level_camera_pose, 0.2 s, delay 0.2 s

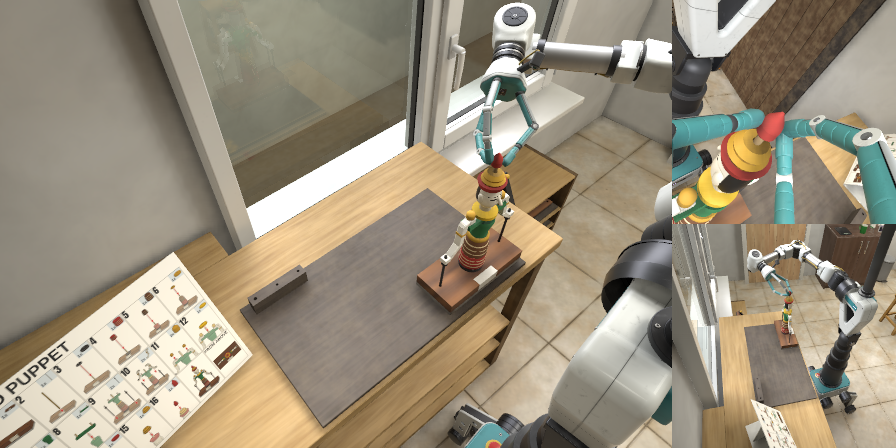R 244 575 629, -28 38 -88, -96 -7 27, 9, tips 0 -26 198, 3 1 199, -2 2 199. Base. Camera 950, -5 76 65, 100 7 0
R561644407472538412404493527009t500500500i500500500m500500500 B500500500

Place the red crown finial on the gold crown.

R561647407472538412404493527018t500512497i483491492m516491492
